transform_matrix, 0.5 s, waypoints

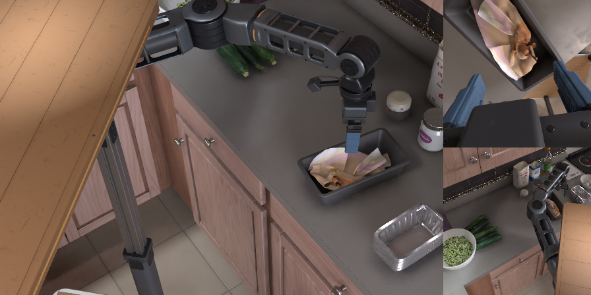R 396 -693 187, -1 0 -100, -99 -13 1, 94. Camera -690 -710 1370, 63 19 -75, 21 -98 -7
matrix: 0.129 -0.992 -0.006 0.396 -0.992 -0.129 0.002 -0.693 -0.002 0.005 -1.000 0.187; gripper: 0.094

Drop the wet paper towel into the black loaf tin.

done
